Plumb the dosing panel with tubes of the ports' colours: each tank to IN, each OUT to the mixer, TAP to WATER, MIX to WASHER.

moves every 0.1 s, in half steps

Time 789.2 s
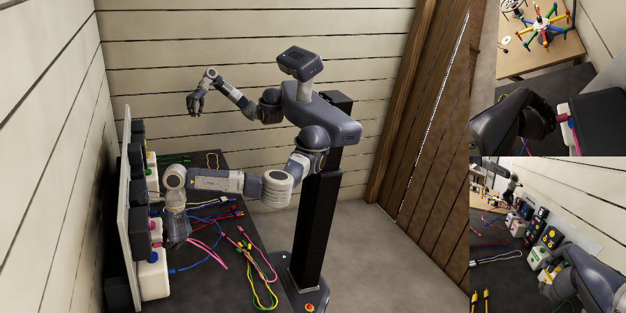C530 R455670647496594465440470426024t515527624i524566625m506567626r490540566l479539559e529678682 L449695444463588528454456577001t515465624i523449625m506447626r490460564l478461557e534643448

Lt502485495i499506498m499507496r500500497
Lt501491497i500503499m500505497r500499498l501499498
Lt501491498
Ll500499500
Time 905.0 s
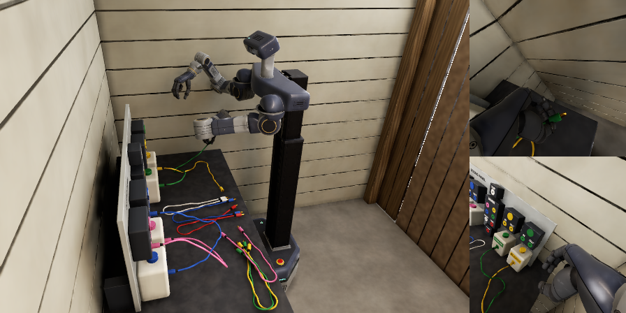C530 R433657676491596474415478452024t515528624i523566625m507567625r490540566l479539560e482666756 L469731686508598515592499462008t515466624i524442626m507443625r490457556l478458551e469665593

L465484459497466490500e499496480
L464484455499464490500e499494477
L463484450499464490500
L463484447499464490500
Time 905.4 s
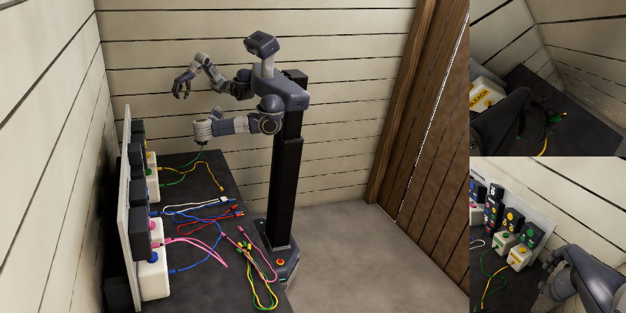C530 R433657676491596474415478452024t515528624i523566625m507567625r490540566l479539560e482666756 L459728675512598517599490491008t515466624i524442626m507444625r490457556l478458551e469663588

L462484446499464490500
L463484445501464492500
L465484443502464490500e503492463
L467484444502466490500
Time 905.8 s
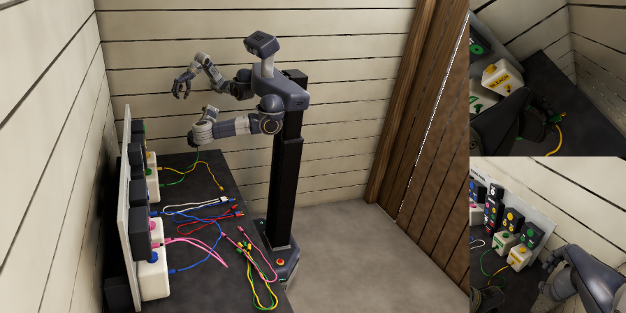C530 R433657676491596474415478452024t515528624i523566625m507567625r490540566l479539560e482666756 L451724664514597522597482519008t515466624i524442626m507444625r490457556l478458551e470663580

L467482444503466492500
L468482441503464492500
L469482442505464490500
L470480444506464492500e508496464
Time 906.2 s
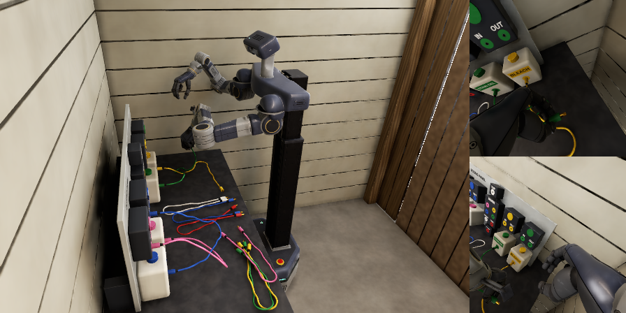C530 R433657676491596474415478452024t515528624i523566625m507567625r490540566l479539560e482666756 L443720652514595530587474543008t515466624i524442626m507444625r490457556l478458551e471663571

L473480444506464492500e508490464
L476480444506466492500
L476480447508466493500
L477480449508464493500
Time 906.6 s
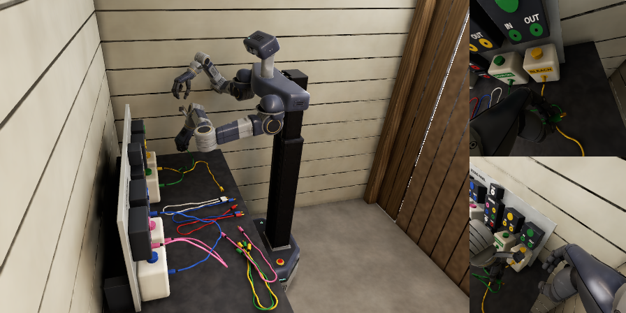C530 R433657676491596474415478452024t515528624i523566625m507567625r490540566l479539560e482666756 L438716641510592537573468560008t515466624i524442626m507444625r490457556l478458551e473662563

L480478452508464493500
L481478453507464496500
L482476455507464496500e510496475
L485476458509466495500e509492479
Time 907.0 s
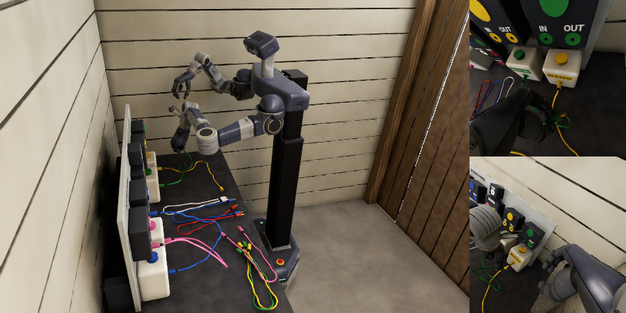C530 R433657676491596474415478452024t515528624i523566625m507567625r490540566l479539560e482666756 L432711630502589545550460577008t515466624i524442626m507444625r490457556l478458551e476662558

L485476461510466497500e510496478
L484478463510464497500e510502481
L484478466509464498500e507498486
L485476470510464499500
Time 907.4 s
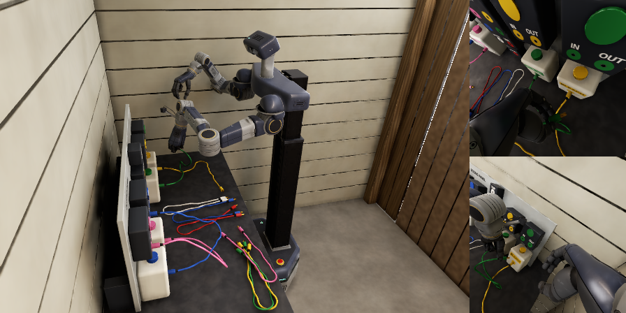C530 R433657676491596474415478452024t515528624i523566625m507567625r490540566l479539560e482666756 L428707624492586551529454584008t515466624i524442626m507444625r490457556l478458551e478661554

L484476472510464499500
L484478475510466499500
L483480477511466501500
L483480480510464502500
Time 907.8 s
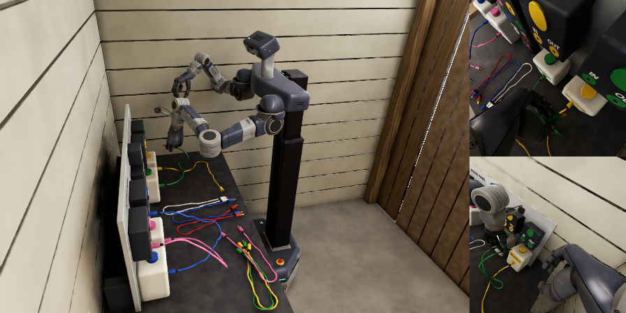C530 R433657676491596474415478452024t515528624i523566625m507567625r490540566l479539560e482666756 L423701618476581553503446584008t515466624i524442626m507443625r490457556l478458551e479662552

L480480483510464502500e498494501
L478480487510466502500e495492507
L474482488508468503500e493496511
L471486491508472503500e493496511
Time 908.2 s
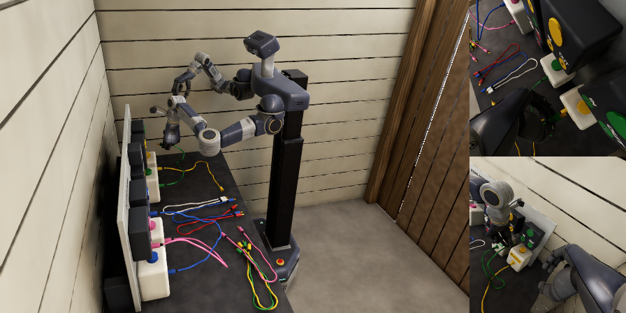C530 R433657676491596474415478452024t515528624i523566625m507567625r490540566l479539560e482666756 L417698615463578551486441579008t515466624i524442626m507443625r490457556l478458551e478661553

L471488493507480502500
L472490495504488502500
L479494497
L490496498
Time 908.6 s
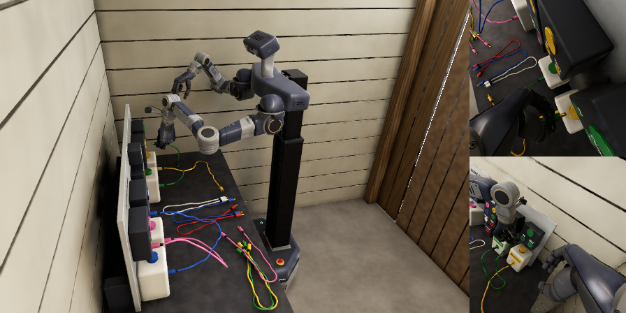C530 R433657676491596474415478452024t515528624i523566625m507567625r490540566l479539560e482666756 L411696614457576549478438575008t515466624i524442626m507443625r490457556l478458551e477660556

L496496498
hold
hold
hold
L497500497
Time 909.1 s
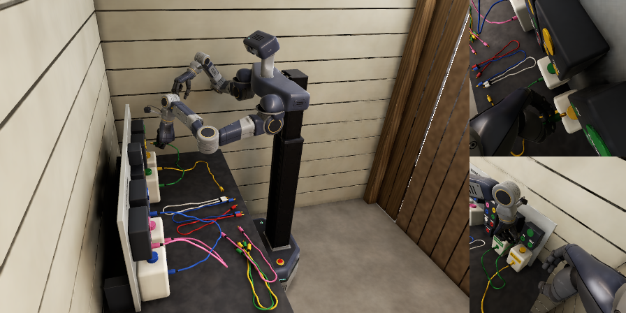C530 R433657676491596474415478452024t515528624i523566625m507567625r490540566l479539560e482666756 L410695614457575549478438575008t515466624i524442626m507443625r490457556l478458551e476659556

L492502494
L485502492
L482502492
L484500493
